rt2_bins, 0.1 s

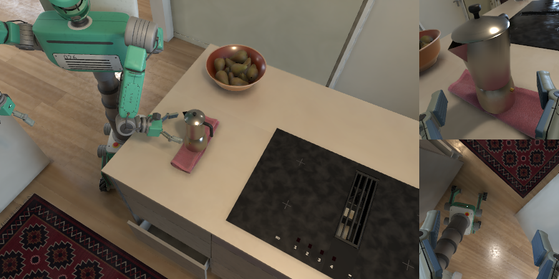R 469 -194 187, 0 0 -100, 0 -100 0, 116. L 424 444 135, -21 91 -36, 97 23 1, 114. Base. Camera 1167 599 1166, -56 -2 -83, -4 100 0

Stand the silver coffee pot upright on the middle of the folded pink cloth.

0 128 128 128 128 128 128 0 130 118 134 127 127 128 1 128 128 128
